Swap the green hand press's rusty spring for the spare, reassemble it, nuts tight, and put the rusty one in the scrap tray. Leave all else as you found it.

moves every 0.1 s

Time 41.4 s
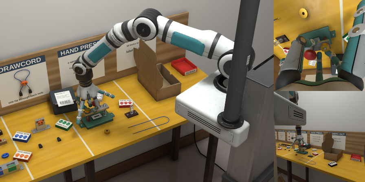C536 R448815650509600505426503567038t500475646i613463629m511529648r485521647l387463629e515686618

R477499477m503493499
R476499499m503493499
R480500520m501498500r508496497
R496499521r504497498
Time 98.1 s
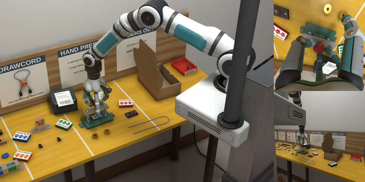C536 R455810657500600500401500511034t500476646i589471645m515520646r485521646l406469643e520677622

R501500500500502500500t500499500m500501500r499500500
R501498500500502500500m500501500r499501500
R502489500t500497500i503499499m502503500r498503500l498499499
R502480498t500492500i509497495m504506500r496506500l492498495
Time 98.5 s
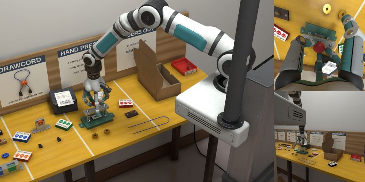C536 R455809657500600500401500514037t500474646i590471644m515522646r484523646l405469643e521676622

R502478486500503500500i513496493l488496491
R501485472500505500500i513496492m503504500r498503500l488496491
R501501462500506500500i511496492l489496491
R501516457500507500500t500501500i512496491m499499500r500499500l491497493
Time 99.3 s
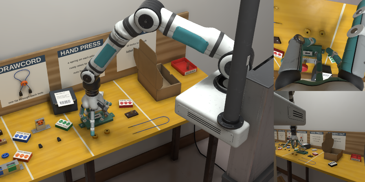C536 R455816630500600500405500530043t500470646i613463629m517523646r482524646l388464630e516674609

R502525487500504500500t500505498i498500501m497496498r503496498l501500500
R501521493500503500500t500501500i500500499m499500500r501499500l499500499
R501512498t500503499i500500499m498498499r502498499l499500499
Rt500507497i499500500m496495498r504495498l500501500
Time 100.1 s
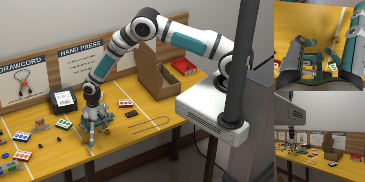C536 R455825626500600500406500534035t500475645i610464632m515520646r485521645l391465633e513680608

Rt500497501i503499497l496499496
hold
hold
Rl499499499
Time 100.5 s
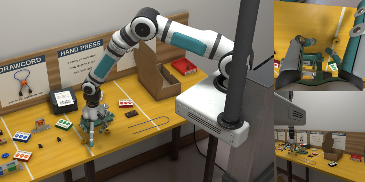C536 R455825626500600500406500534039t500472647i613463629m516522647r484522646l387464629e513680608

hold
R500499499
R495499495
R488499489
R480500483
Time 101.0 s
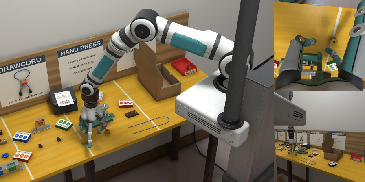C536 R452826623500600500406500534039t500472646i613463629m516522647r484522646l387463629e512682606

R476503480
R480510484
R487515489t500501500m499499500
R495516495499500501500t500505500m497496500r502497500
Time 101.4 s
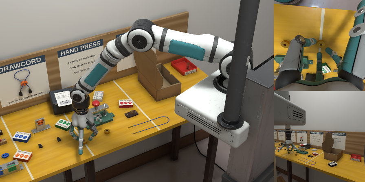C536 R444830616501600500406500534039t500472646i613463629m516522647r484522646l387463629e509690602

R499513498t500508500m495493500r505494500
R501508500t500510500m494492500r506491500
R501503500t500505500m496496500r503496500
Rt500505500m497496500r503496500
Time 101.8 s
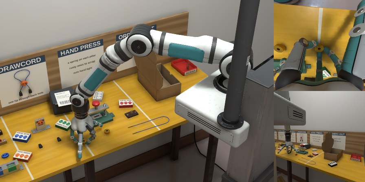C536 R443834616500600500406500534023t500480647i613463629m512516647r488516647l387463629e509694602

Rt500503498m498498498r501498498
Rt500506496i496501503m496495496r503496497l503501503
Rt500510494i494502505m494493494r505493495l506502505
R502498500i494502505r506493496l506502505
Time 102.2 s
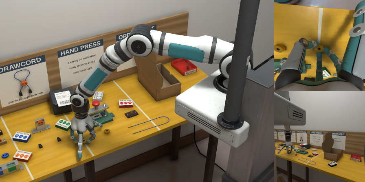C536 R443834616500600500406500534022t500481646i610464632m511515646r488516646l390464631e509695602

R502490500i494502505m495493496l506502505
R503481502i494502505l506502505
R510475509i494502504l506502505
R517472517i494502504l506502504
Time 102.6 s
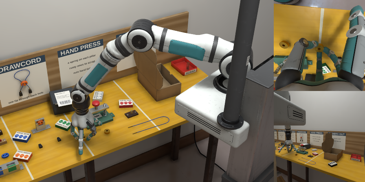C536 R445828618500600500406500534021t500482646i603467637m511515646r488516646l397466637e510688603

R519470526i494502504l506502504
R518471534i493502504
R512473538i493502504l505502503
R506474540i493502504
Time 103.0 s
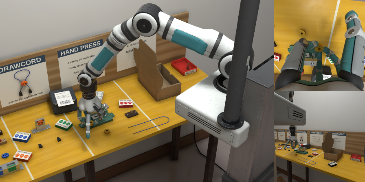C536 R451816631499600499406500534021t500482646i595469642m511515646r488516646l403468641e515676610

R499477538
R493481534i496502502l503501502
R490488529
R488493524
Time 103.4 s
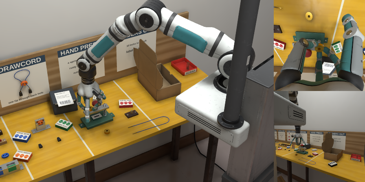C536 R449808646500600499406500534021t500482646i590471645m511515646r488516646l407470644e518676617

R490499515
R495505508
R498505503l499500499
R500502501
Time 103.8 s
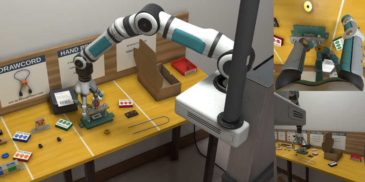C536 R445810651500600499406500534021t500482646i589471645m511515646r488516646l408470644e517682619

R501500500
Rl502500501
hold
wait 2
R502500499
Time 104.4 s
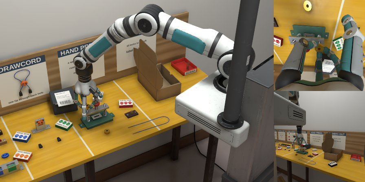C536 R445810651500600500406500534021t500482646i589471645m511515646r488516646l409470645e517682619

R502501499
R502503500
R502503500
R502503500
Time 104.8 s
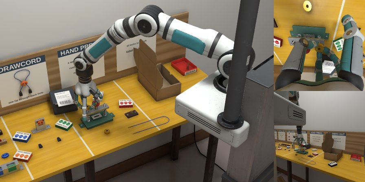C536 R445812651500600500406500534021t500482646i589471645m511515646r488516646l409470645e517683619

R501503500
R501504500
R501504500
R501503500
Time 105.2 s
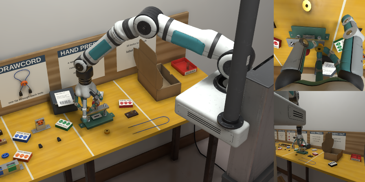C536 R445814651500600500406500534021t500482646i589471645m511515646r488516646l409470645e516685619

R502502500
hold
hold
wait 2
R502499500500502500500t500505498m497496498r503496498
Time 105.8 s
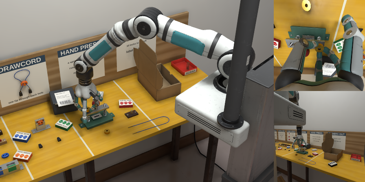C536 R445815651500600500406500534021t500482646i589471645m511515646r489516646l409470645e516685619

R502499500500505500500t500501500m500499500r500499500
R501499500500507499500t500499500m500501500r499500500
R501500500501507499500m500501500r499501500
R501500500503509497500t500499499
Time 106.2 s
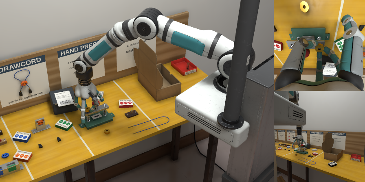C536 R445815651501600500409501542024t500480646i589471645m513516647r488517647l409470645e516686619

R500499499504512495500t500499500m500501500r499501500
R500499499504513495500t500495500m502504499r497504500
R500500502503514496500t500494500i511496494m502505499l489497494
R498500511502513498500t500494500i513495492l487496492
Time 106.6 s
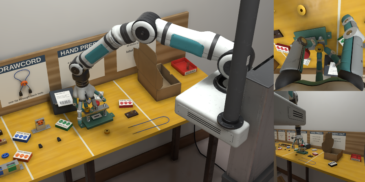C536 R445815651508600505419504559032t500476646i591471644m514519646r486520646l407469644e514690617

R496499517502510500500t500498500i516494490l488497492
R494498507501506501500i514495490l489496491
R491498493i511497492l490497492
R486498490t500507498l491497492
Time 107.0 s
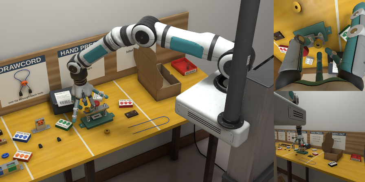C536 R443815654509599505426504567040t500468648i609464632m515521646r485521647l393465635e514694618

R484498491t500509497i503499497l494498495
R497498483t500511497
R514498475t500511496l496499496
R525497489t500504499i503499497l498500498
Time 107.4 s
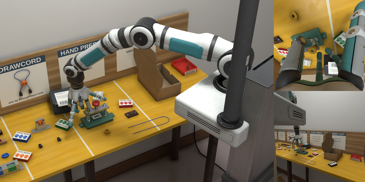C536 R441815646509599505426503567034t500477646i610464632m515521646r485521647l388464630e513691614

R528498511t500498501l499500499
R526500522r499495499
R517500522t500497501r498491498
R498501518m493497499r500497499
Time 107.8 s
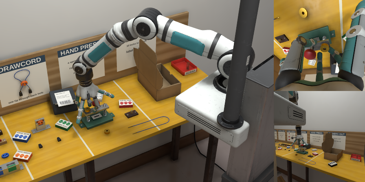C536 R449815653508600505426502567041t500475646i612464630m522526648r485522647l387464629e516685618

R480501511t500499500m491494498
R477499499
R486499489m499499499
R485498489m501500500
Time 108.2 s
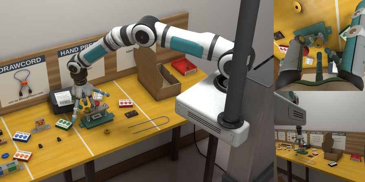C536 R443815654509599505426504567039t500468648i612464630m514521646r485521646l387464629e514694618

R484499492t500507497
R497499484t500509497
R515499476t500510497
R526497490t500503499
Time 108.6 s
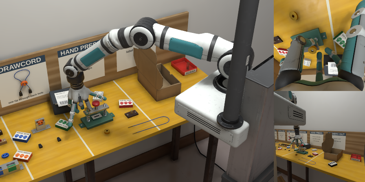C536 R441815646509599505426503567034t500476646i612464630m515521646r485521646l387464629e513691614

R528498511500500500500t500499500
R526500522t500497501r499495499
R518500522r499493499
R498500519m493497499r499497500
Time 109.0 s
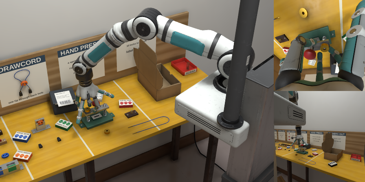C536 R449814653508600506425502567042t500474646i612464630m523526649r486522647l387464629e516685618

R480502512m490494497
R477500499
R486499489m499499499
R485498489t500504499
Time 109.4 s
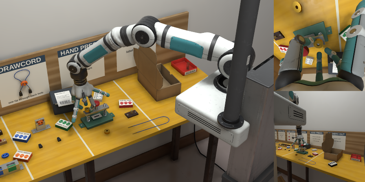C536 R443815654510599505426504567039t500468648i612464630m514520646r484521647l387464629e514694618

R484499492t500507498
R497499484t500509497
R514498476t500510497
R526497490t500504499
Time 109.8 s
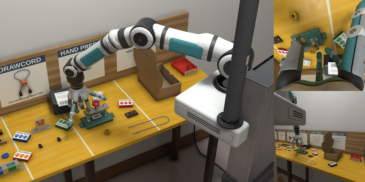C536 R441815646509599505426503567034t500476646i612464630m515521646r484521647l387464629e513692614

R529497511t500499501
R526500522t500497501r499495499
R517500522r500493498
R498501519r500497499
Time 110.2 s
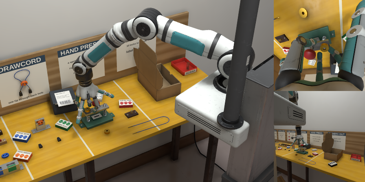C536 R449814653508600506425502567042t500474647i612464630m523525648r485522647l387464629e516685618

R480502512m490494498r499499500
R478500500m495496499
R486499489m499499500
R485498488
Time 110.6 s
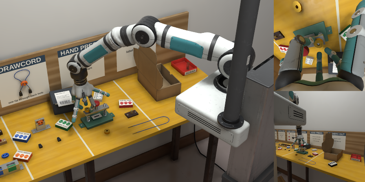C536 R443815654510599505426504567039t500468649i612464630m514520647r485521647l387464629e514694618

R484499492t500507497
R497499485t500509497
R514498476t500510497
R526497489t500504499
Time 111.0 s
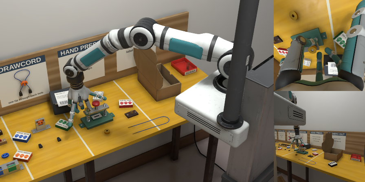C536 R441815646509599505426503567034t500476646i612464630m515521647r485521647l387464629e513692614

R529498511t500499500
R526500522t500497501r499495499
R517500522r498491498
R498500519r500497499
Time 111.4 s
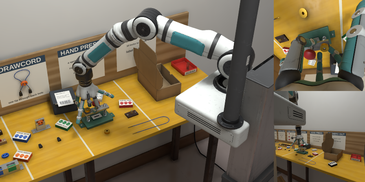C536 R449815653508600506425502567042t500474646i612464630m523526649r485522647l387464629e516685618

R480501512m490494497
R478500500
R486500489m499499499
R485498489
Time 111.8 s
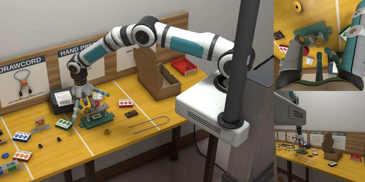C536 R443815654510599505426504567039t500468648i612464630m514520646r485521647l387464629e514694618

R484499492t500507497
R497499484t500509497
R514498476t500510497
R526497490t500504499
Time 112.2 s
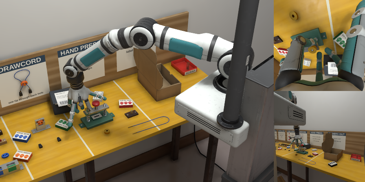C536 R441815646509599505426503567034t500475646i612464630m515521646r485521647l387464629e513692614

R529498511t500499500
R526500522t500497501r499495499
R517500522r497492499
R498501519
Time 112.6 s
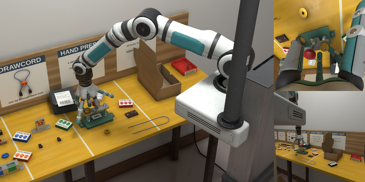C536 R449814653508600506425502567041t500474646i612464630m523526648r485522647l387464629e516685618

R480502512m491495498r499499500
R478499500
R486499489m499499500
R485498488t500505499
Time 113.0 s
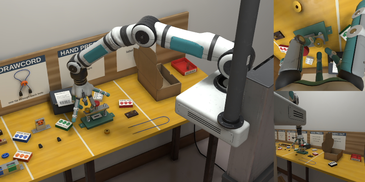C536 R443815654510599505426504567039t500468648i612464630m514521646r484521647l387464629e514694618

R484499492t500508498m501500500
R497499485t500509497
R514498476t500510496
R526497489t500504498
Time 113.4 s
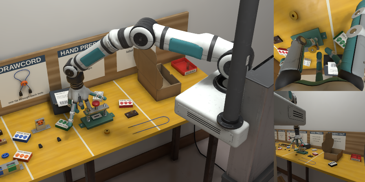C536 R441815646509599505426503567034t500476646i612464630m515521646r484521647l387464629e513692614

R529498511t500499500
R526500522t500497501r499495498
R520500521r500492498
R513501514m493497499r500497499
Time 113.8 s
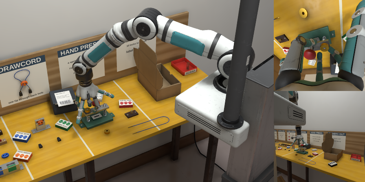C536 R450814653508600506425502567042t500475646i612464630m524526649r485522646l387464629e516685618

R508502506m489493497r500499500
Rm491491496
Rm493491496
Rm495491496
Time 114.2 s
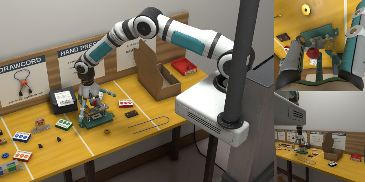C536 R451815654509599505426503567036t500474646i612464630m513524647r485521646l387464629e516685619

R495499502m498492497
R480499506
R473499504m502496499
R481499494m503501501
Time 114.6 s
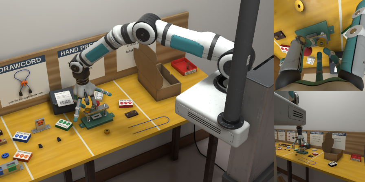C536 R444815656510599505426504567033t500472647i612464630m511517644r485521646l387464629e515693619

R487498488m503504502
R484497491t500507498m503504502
R489498490t500509497
R504499479t500510497m501502501
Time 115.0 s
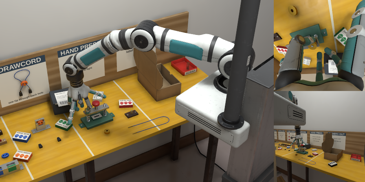C536 R439815651509599505426504567037t500471648i612464630m515520646r485521646l387464629e513697616

R519498480t500508497
R528497499t500501500
R528498517t500498501
R525500523t500497501
